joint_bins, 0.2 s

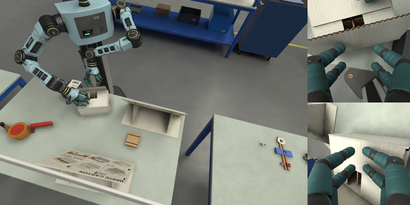R joints -15 51 -1 117 -107 59 -51, 422 -245 924, 35 52 -78, -29 -73 -62, 11, tips 19 -14 131, 19 14 131, -19 15 131, -19 -14 131. L joints 80 -4 -109 108 -132 71 -7, 314 -146 945, 34 -28 -90, -63 -77 0, 46, tips 19 32 131, 19 -31 131, -19 -32 131, -19 32 131. Torso joints 795. Base. Camera 1159 -267 1835, -44 37 -81, 56 83 8

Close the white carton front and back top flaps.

128 128 128 128 128 128 128 26 128 128 128 128 128 128 128 128 128 128 128 128 126 127 127 112 128 117 117 112 128 128 128 128 127 128 128 128 128 128 128 128 128 128 128 128
